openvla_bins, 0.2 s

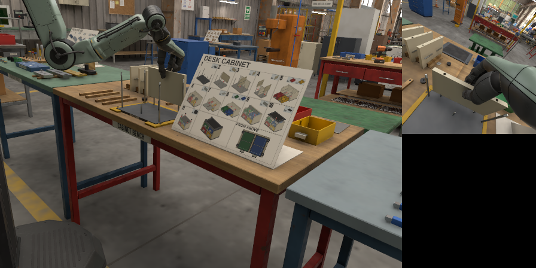R -145 -252 1282, -22 84 50, 67 -25 70, 7, tips 20 41 149, 30 68 150, 8 67 150, -13 52 67. Base. Camera 1233, 6 -94 -34

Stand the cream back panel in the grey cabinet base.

128 129 128 128 128 128 0 128 128 128 128 128 128 128 128 128 128 128 128 128 128 128
